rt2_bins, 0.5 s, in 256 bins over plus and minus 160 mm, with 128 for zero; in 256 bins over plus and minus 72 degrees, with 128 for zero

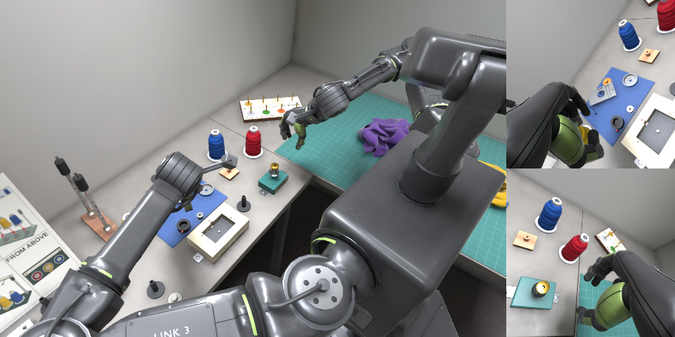R 401 -182 164, -1 0 -100, 97 -22 -1, 40, tips 15 19 124, 24 74 125, 7 75 125, -10 40 66, -21 39 60. L 418 196 190, 0 1 -100, -96 29 0, 12, tips 17 -28 106, 17 -66 107, 7 -43 74, -10 -40 66, -22 -40 59. Base. Camera -17 401 782, 49 -49 -73, -69 -72 2

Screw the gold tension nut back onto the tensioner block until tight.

0 116 76 144 129 128 137 148 128 128 128 128 128 128 128 128 128 128 128 128 128 128 128 128 127 128 128 128 128 223 128 128 128 128 128 128 128 128 128 128 128 128 128 128 128 128 128 128
